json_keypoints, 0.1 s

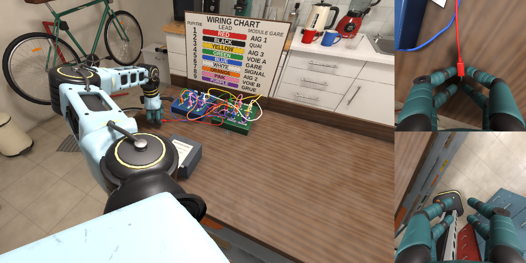R 396 -284 195, 0 0 -100, -23 -97 0, 25, tips 19 -20 131, 19 20 131, -19 20 131, -19 -20 131. L 169 720 14, 1 0 -100, -40 -92 0, 14, tips 19 17 130, 19 -14 129, -19 -13 128, -19 11 128. Base. Head 66 44. Camera 85 77 534, 29 66 -69, 92 -40 0
{"right": {"points": [396.3, -284.3, 315.1, 401.4, -262.6, 195.1, 391.2, -306.0, 195.1], "thumb": [18.5, -20.4, 130.9], "index": [18.6, 20.3, 130.7], "middle": [-18.6, 20.4, 130.9], "ring": [-18.6, -20.4, 130.9]}, "left": {"points": [168.2, 720.8, 133.9, 162.5, 704.7, 13.9, 176.1, 736.0, 13.9], "thumb": [18.6, 16.8, 129.9], "index": [18.6, -13.6, 129.0], "middle": [-18.6, -13.0, 128.4], "ring": [-18.6, 11.0, 128.2]}, "base": [0.0, 0.0, 0.000], "head": [1.156, 0.760]}

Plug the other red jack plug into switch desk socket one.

{"right": {"points": [396.3, -284.3, 315.1, 401.4, -262.6, 195.1, 391.2, -305.9, 195.1], "thumb": [18.5, -20.9, 130.7], "index": [18.6, 21.0, 130.5], "middle": [-18.6, 20.8, 130.8], "ring": [-18.6, -20.9, 130.8]}, "left": {"points": [171.0, 719.7, 137.6, 162.1, 696.1, 17.6, 182.2, 742.3, 17.6], "thumb": [18.6, 22.4, 131.9], "index": [18.6, -23.3, 132.0], "middle": [-18.6, -19.8, 131.2], "ring": [-18.6, 20.0, 131.2]}, "base": [-0.1, 0.0, 0.000], "head": [1.154, 0.760]}
